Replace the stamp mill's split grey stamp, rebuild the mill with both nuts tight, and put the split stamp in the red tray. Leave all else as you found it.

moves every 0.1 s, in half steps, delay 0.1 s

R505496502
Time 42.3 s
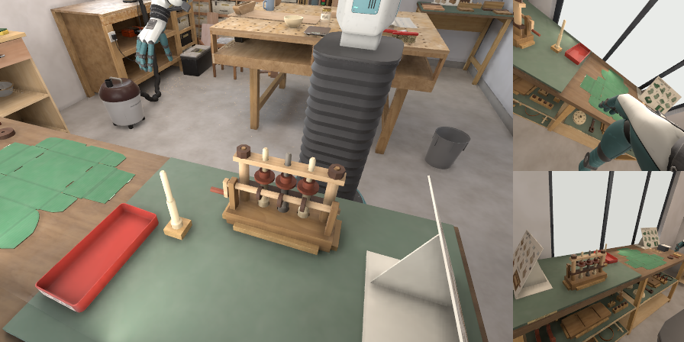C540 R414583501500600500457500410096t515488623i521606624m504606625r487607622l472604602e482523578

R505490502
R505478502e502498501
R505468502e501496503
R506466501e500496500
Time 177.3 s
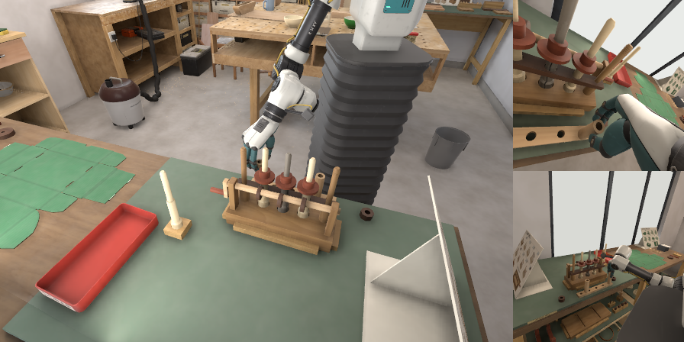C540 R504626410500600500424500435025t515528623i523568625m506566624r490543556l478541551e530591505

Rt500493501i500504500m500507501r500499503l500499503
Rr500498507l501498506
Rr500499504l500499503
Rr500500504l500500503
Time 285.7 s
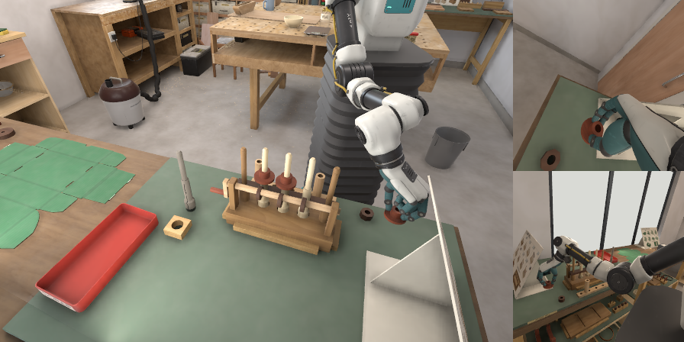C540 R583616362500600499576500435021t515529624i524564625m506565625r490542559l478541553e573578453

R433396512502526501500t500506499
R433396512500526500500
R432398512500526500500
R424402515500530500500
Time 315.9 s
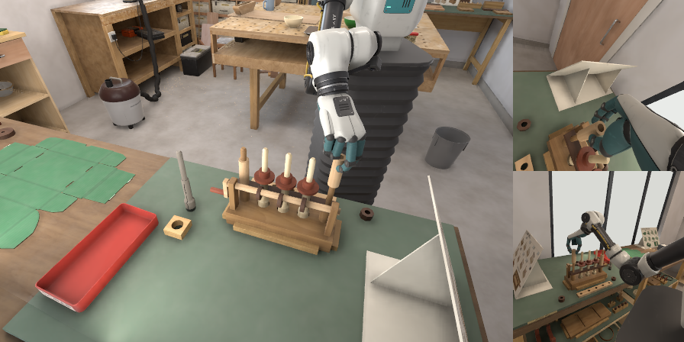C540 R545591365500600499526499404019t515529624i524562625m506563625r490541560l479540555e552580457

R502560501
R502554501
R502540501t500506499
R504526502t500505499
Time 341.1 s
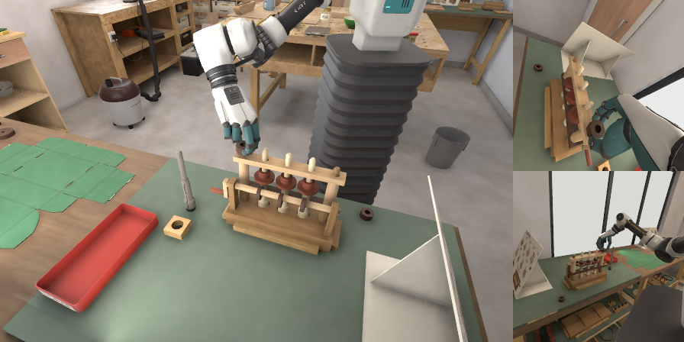C540 R493591384500600500534500406027t514526624i525566625m506568625r490543556l478542551e502563481

R504496500500606500500
R503496499500610500500t502514497
R502496501498612499500
R502496501500616500500
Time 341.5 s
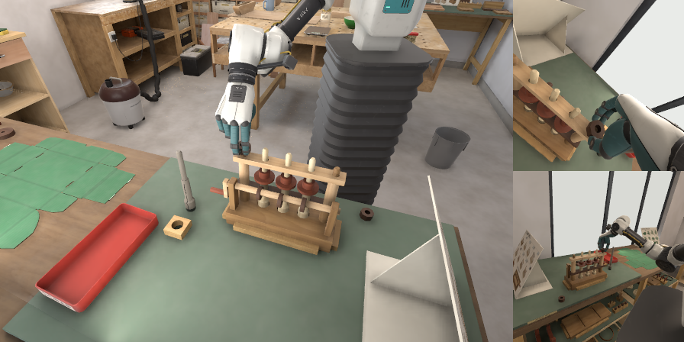C540 R493591384501600500462500408027t515525624i525566625m506568625r490543556l478542551e513574480

R502496501502618501500t501513497i499495499m500492497
R502496501502624501500t500512497m500493497
R501496503502626501500
R501496503502626501500t500511497i499496499
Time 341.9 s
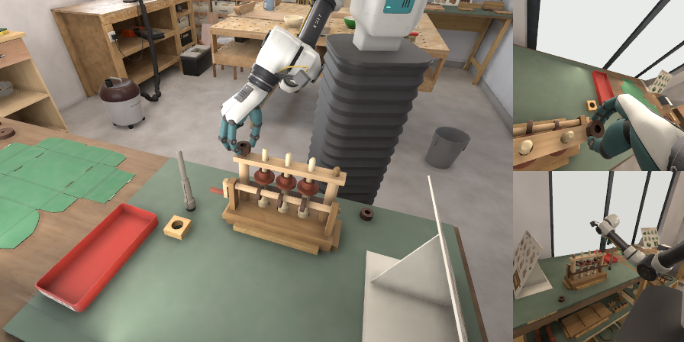C540 R493591383501600499406501467027t515525624i525566625m506568625r490543556l478542551e534578462

R501496503504620502500
R501496503504606502500t501512497
R503494503502578501500t501507499i499498500m500496499
R503494503499542502500t500501500i500499500m500499500
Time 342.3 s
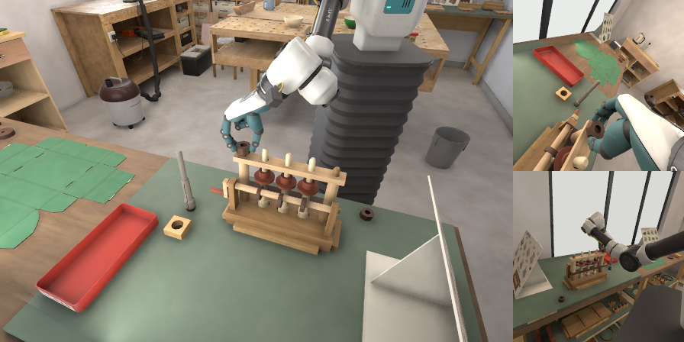C540 R493591383500600500407500537028t515524624i524566625m506568625r490543556l478542551e542568447

R503494503500514500500t500498500i500502500m500502500
R503496503500498500500t500496500i500504500m500504500
R503496503500480500500t501494500i500509500m500507500r500499502l500499501
R505498502500450500500i500508500r500498504l501498503
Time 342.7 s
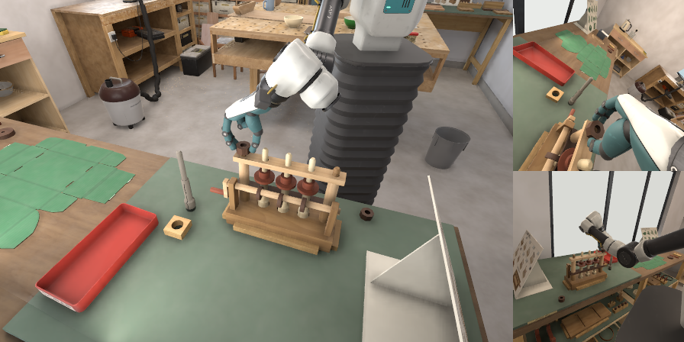C540 R493591384500600500408500538036t515521624i524570626m506572625r490543556l478541551e542568446

R505498502500420500500t500497500r500499503l501498506
R505498504500396500500r500499506l500500504
R504496506499384502500i499500500l500500502
R502496505499378502500t500501500r500500504l500500502
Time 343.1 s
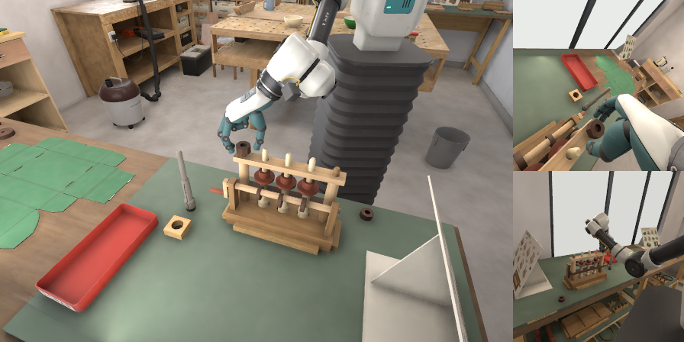C540 R493591384500600500403500475043t515518624i524576625m506575625r490541562l478540556e536578460

R503496503499376502500r500500502
R503496503498380499500r500500502
R504496502499382497500l501500502
R504494502499384497500r500500502
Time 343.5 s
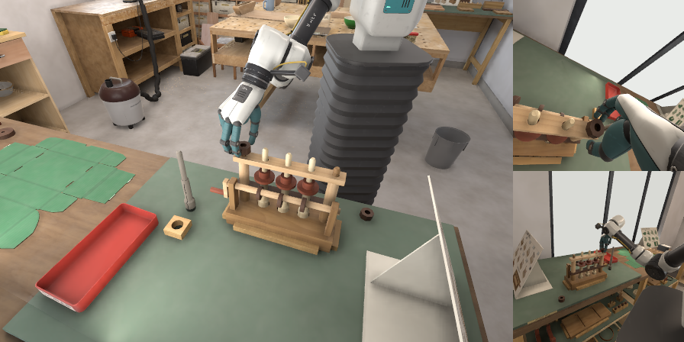C540 R493591384499600501453500412042t515518624i523575625m506576625r490541565l478540558e516576478

R504494502499386497500
R501496503499392497500
R499494502499398497500
R500494500498404499500
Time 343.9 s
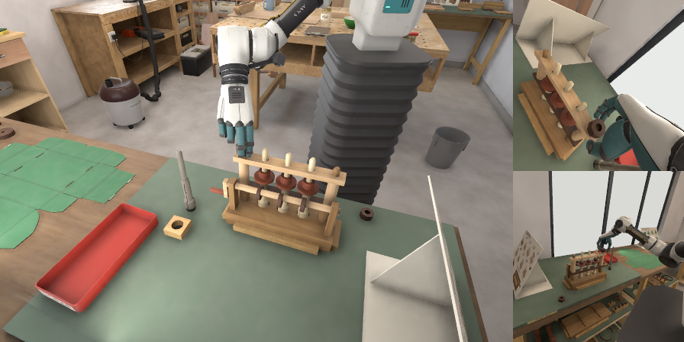C540 R493591385499600501534501406042t515519624i523575625m506576625r490541566l479540559e503564482

R498494499498404499500
R500496500499404497500t500505500i500495500m500495500l500499500
R500496500501408498500
R503496499500414500500i500495500m500495500
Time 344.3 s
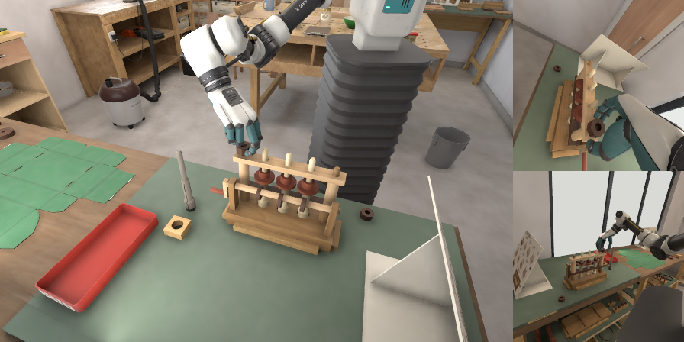C540 R493591384500600500579500439036t515522624i523572626m506573625r490541566l479539560e507558466

R504494502500440500500t500504500i500499500m501500500
R505494504500472500500t500504500m500501500
Rt500501500i500499500m500499500
Rt501511497i500493498m500493498r500500499l501501499
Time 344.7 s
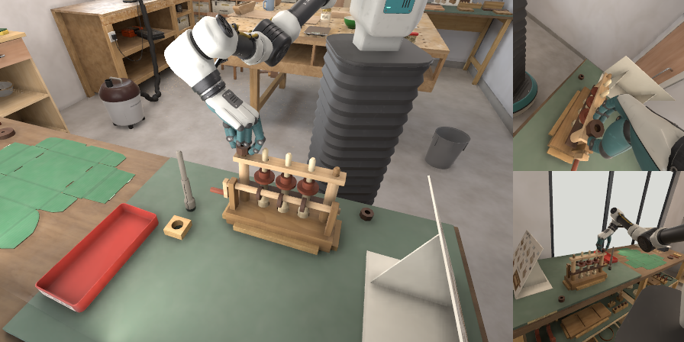C540 R493591384501600500593499463032t515525625i523571626m506572626r490541566l478539559e511553456

Rt502523493i499487497m500486496r500500497l501501498
Rt503533487i498481495m499481493l501500497
Ri498483495r500500497l501500497
Rr500500497
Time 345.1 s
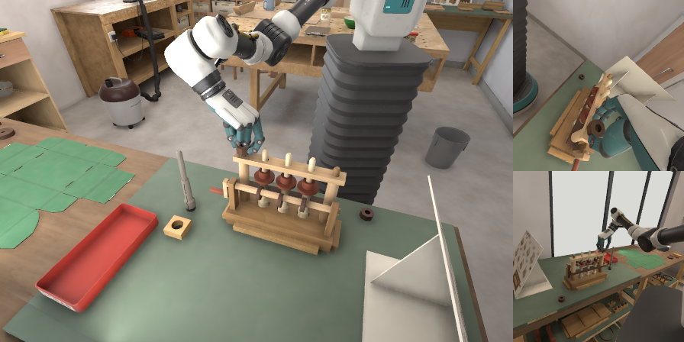C540 R493591384500600500593500463026t516527624i524567625m506569625r490541563l479539557e511553456

Rt503529489i498486496m500485494r500500497l500500498
R501496503499516502500t502524492i498488497m500487495r500500497l500500498
R501496503499546502500t501520493i498490497m500489496l500500498
R503496503499576502500t500516495i498492498m499491497r500501497l500501498
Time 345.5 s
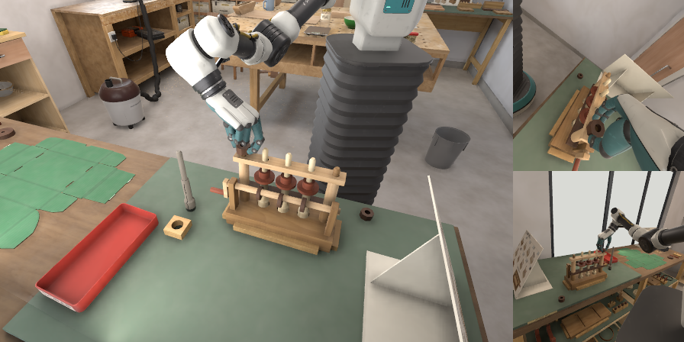C540 R493591384500600500587500451026t516527624i524567625m507569625r490540560l479539554e509556461

R503496503500592500500t500513496i498493498m499492497l500501498
R503496503498596499500t500512497i499494499m500492498r500501497l500501498
R504496502498598499500t500513497i499493499r500501498
R504496502498598499500t501518495i499491498m500489497l500501499
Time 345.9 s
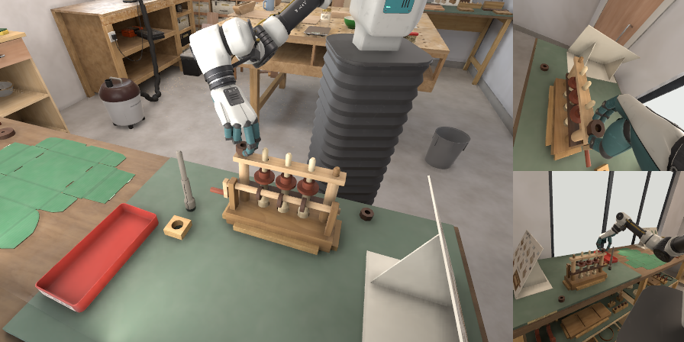C540 R493591384500600500541500409027t515527624i524568625m507570626r490541557l478541552e502562480

R504498502498602499500i498490497r500501499
R504498502500604500500t501517495i499491497r500501499
R504498502500608500500t501515496i499492498m499490497
R504498502500614500500
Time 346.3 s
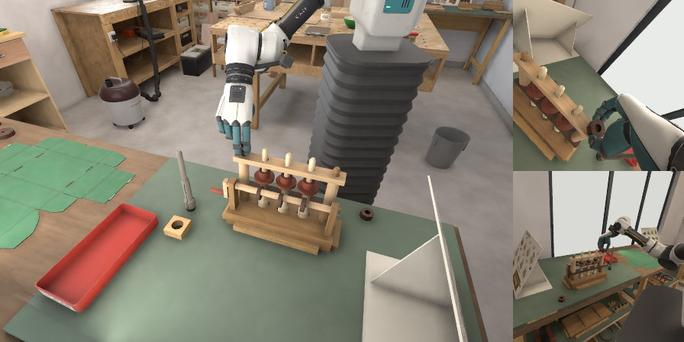C540 R494591384500600500472500404026t515527624i524568625m506569626r490543556l478541551e510572482

R502498501500616500500
R502498501502620501500
R502498501502624501500
R502498501502626501500t500514496i498493498m500492497
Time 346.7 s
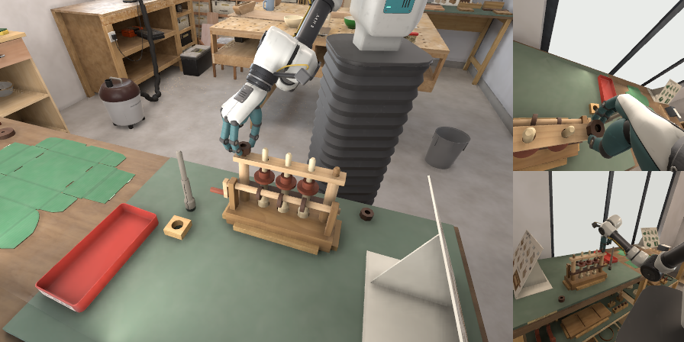C540 R494591384501600499410500456027t516527624i524567625m506569626r490543556l478541551e532579465

R501498503502622501500
R501496503502610501500
R503496503502596501500t500513497i499494499m500493498
R503496503502564501500t500505499i500498499m500497499
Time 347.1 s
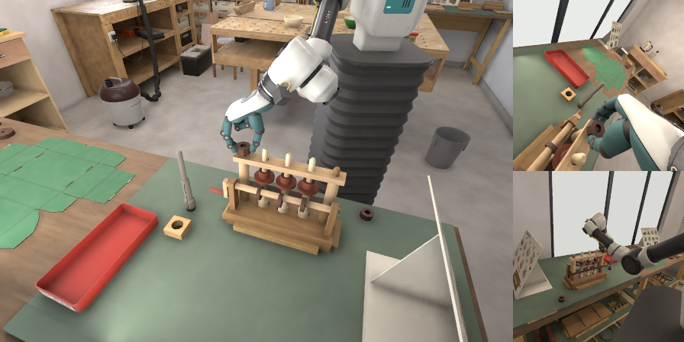C540 R493591383500600499405500530027t516527624i524567625m506569625r490543556l478541551e542570449

R503496503502532501500t500499500i500501500m500501500
R503496503501506498500t500497500i500503500m500503500
R503496503500494500500t500495500i500505500m500504500
R503496503500468500500t500493500i500506500m500506500r500500503l500499501
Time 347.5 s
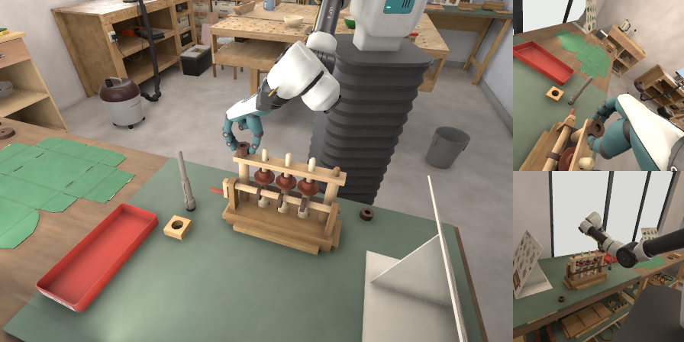C540 R494591384500600500409500542033t515524624i524571625m506572626r490543556l478541551e543567446

R503498503500438500500i500505500m500504500r500499504l501498505
R503498503500410500500t500497500m500502500r500498507l500499504
R502496505500392500500i500501500l500499503
R502494505498380499500r499500503l500500502
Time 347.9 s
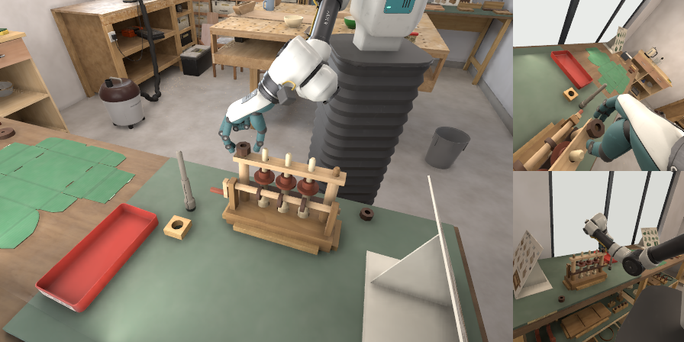C540 R494592384500600500401500487042t515519624i524576625m506576626r490541562l478540555e539577458

R501494503497378501500r500500502
R501496503497376501500r500500502l501500502
R504496502500378500500
R505494504500380500500r500500502l500500502
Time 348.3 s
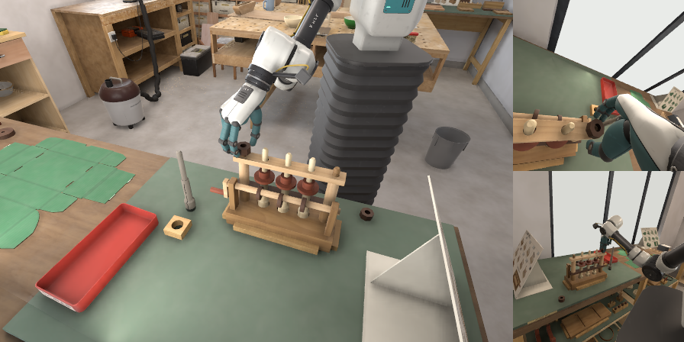C540 R493592384499600500443500418043t515518624i524576625m506576626r490541565l479539557e519578476

R504494502499384497500l500500502
R503494503499390497500
R500496500499398497500
R500494500499402497500
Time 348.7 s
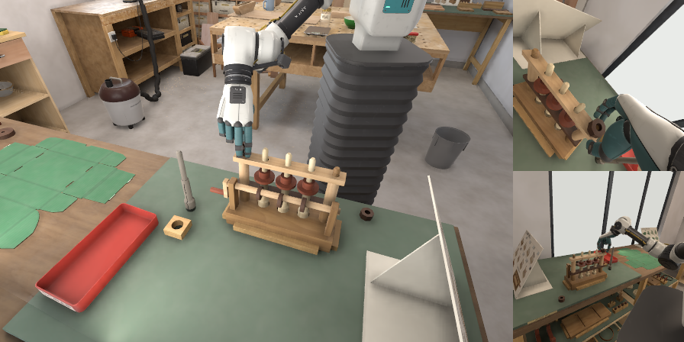C540 R494592385499600501516501401043t515518624i524576625m506576626r490541566l478539559e503566483

R498494499499404497500r500499500
R498494499498402499500
R500496500498402499500t500504500i500495500m500494500
R503496499500408500500
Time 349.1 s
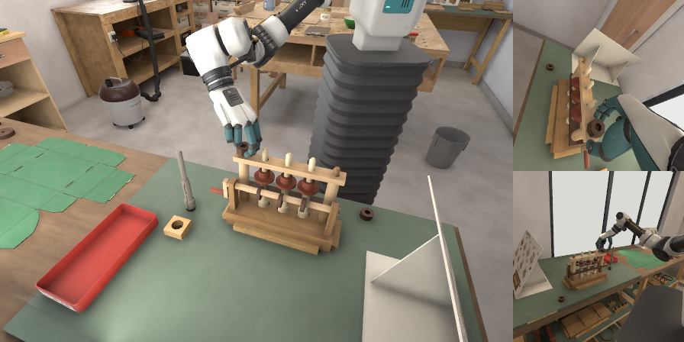C540 R493592384499600500574500433041t515519624i524575625m506575626r490540566l478539559e505559469

R504494500500430500500t500504500i500495500m500494500
R505494502500460500500t499504500i500495500m500500499
Ri500495500
Rt500504500m500502500
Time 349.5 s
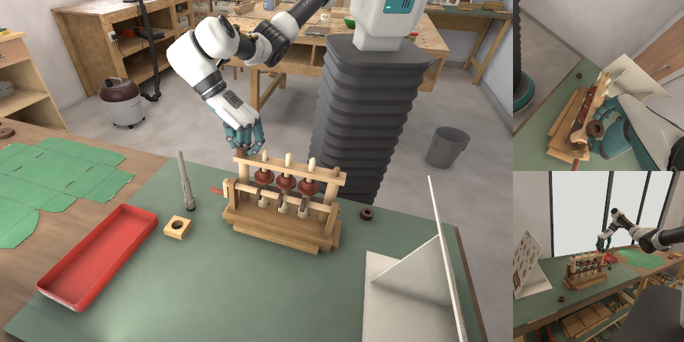C540 R493591384500600499592499460032t515523624i524568625m506571625r490540566l478539559e510554458

Rt501505499i499498499m500496499
Rt502513497i499494498m500491498r500500497l500500498
Rt501514497i499493498m500491498l501500497
Rt501516496i499491498m500491498r500500497
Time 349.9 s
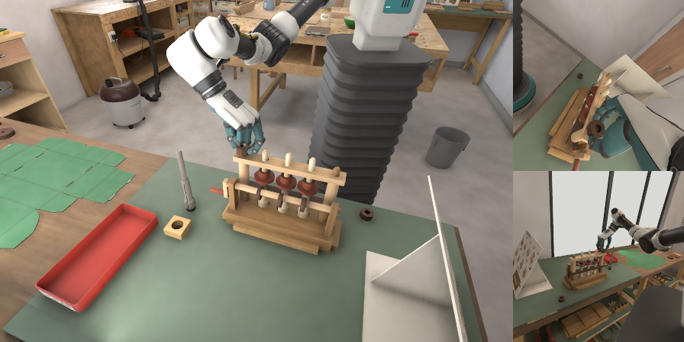C540 R493591384500600499592500460027t515526624i524567625m506569625r490540564l479539558e511554458

Rt501520494i498490497m499490497r500500497l501501498
R501496503500506500500r500500497l501500498
R501496503500532500500i498489497m500489496r500500497l500500498
R501498503502564501500t502521493i499488497m500488496r500500497l500500498
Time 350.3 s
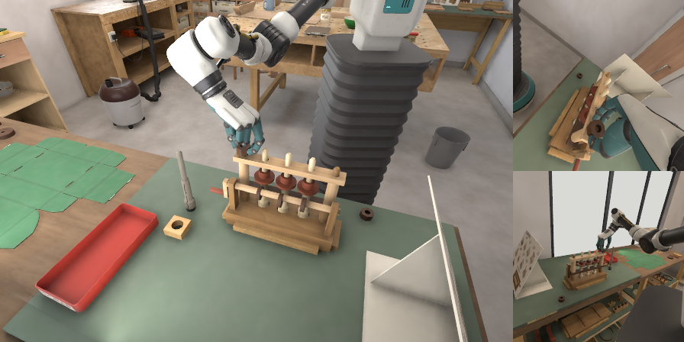C540 R493591384500600500588500453026t515527624i524567625m506569625r490540561l479540555e509556461

R501498503500588500500t502523493i499487497m500487496l500500498
R501498503500598500500t502525491i498486496m499486495r500501497l500501498
R503498503498600499500t501524492l500501498
R504498502500598500500t501521494i498488497m499487496
